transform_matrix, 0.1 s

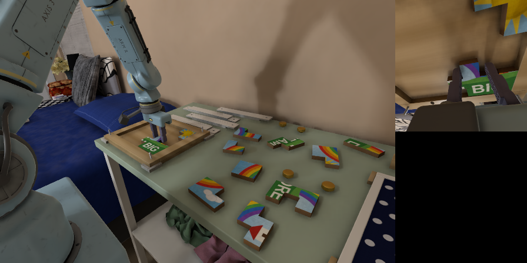R 465 215 30, 1 0 -100, 0 -100 0, 38. Base. Camera 119 -381 341, 60 67 -42, 71 -70 -10
matrix: 1.000 0.002 0.010 0.465 0.002 -1.000 0.001 0.215 0.010 -0.001 -1.000 0.030; gripper: 0.038
base: 0.000 0.000 0.000

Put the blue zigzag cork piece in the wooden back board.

matrix: 1.000 0.002 0.010 0.465 0.002 -1.000 0.001 0.215 0.010 -0.001 -1.000 0.033; gripper: 0.043
